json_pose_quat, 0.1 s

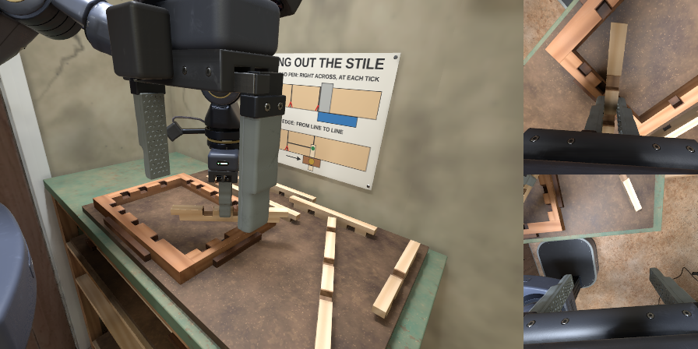R 262 -400 257, 0 0 -100, 0 -100 0, 110. L 447 -228 100, 0 0 -100, 73 69 0, 17. Base. Camera 148 -560 341, 72 60 -36, 65 -76 5
{"right": {"position": [0.262, -0.400, 0.257], "rotation": [0.001, -1.000, 0.000, 0.001], "gripper": 0.110}, "left": {"position": [0.447, -0.228, 0.100], "rotation": [0.002, -0.397, -0.918, 0.000], "gripper": 0.017}, "base": [0.000, 0.000, 0.000]}

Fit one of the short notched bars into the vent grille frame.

{"left": {"position": [0.447, -0.212, 0.101], "rotation": [0.003, -0.471, -0.882, 0.001], "gripper": 0.000}}
